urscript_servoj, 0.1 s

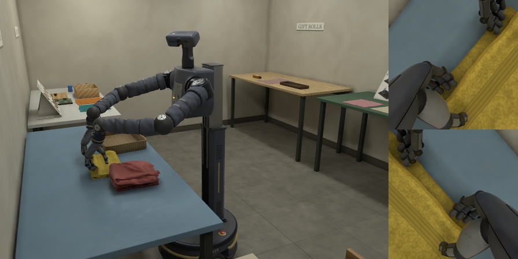R joints 76 15 -90 65 75 -64 40, 609 -16 49, -38 3 -93, 90 26 -36, 51, tips 15 14 124, 21 79 125, 4 80 125, -13 80 122, -28 82 109. L joints 66 30 -71 71 70 -71 19, 613 155 48, -37 2 -93, -87 35 35, 51, tips 15 -14 125, 21 -80 126, 4 -80 125, -13 -80 122, -27 -82 109. Torso joints 692. Base. Camera 836 1815 724, -39 -87 -30, -91 42 -1
servoj([1.3341, 0.2562, -1.5752, 1.1364, 1.3043, -1.1247, 0.7036]) # right
rq_move(121) # right
set_thumb([0.015, 0.014, 0.124]) # right
set_index([0.021, 0.079, 0.125]) # right
set_middle([0.004, 0.080, 0.125]) # right
set_ring([-0.013, 0.080, 0.122]) # right
set_little([-0.028, 0.082, 0.109]) # right
servoj([1.1544, 0.5279, -1.2460, 1.2345, 1.2199, -1.2457, 0.3287]) # left
rq_move(120) # left
set_thumb([0.015, -0.014, 0.125]) # left
set_index([0.021, -0.080, 0.126]) # left
set_middle([0.004, -0.080, 0.125]) # left
set_ring([-0.013, -0.080, 0.122]) # left
set_little([-0.027, -0.082, 0.109]) # left
set_torso([0.692])
set_base([0.000, 0.000, 0.0000])

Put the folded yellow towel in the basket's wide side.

servoj([1.3333, 0.2517, -1.5827, 1.1352, 1.2672, -1.0888, 0.7096]) # right
rq_move(120) # right
set_thumb([0.015, 0.013, 0.124]) # right
set_index([0.020, 0.080, 0.125]) # right
set_ring([-0.012, 0.080, 0.122]) # right
servoj([1.1602, 0.5408, -1.2668, 1.2375, 1.2148, -1.1897, 0.3355]) # left
rq_move(119) # left
set_index([0.021, -0.080, 0.125]) # left
set_ring([-0.013, -0.081, 0.122]) # left
set_torso([0.694])
set_base([0.000, 0.000, -0.0001])
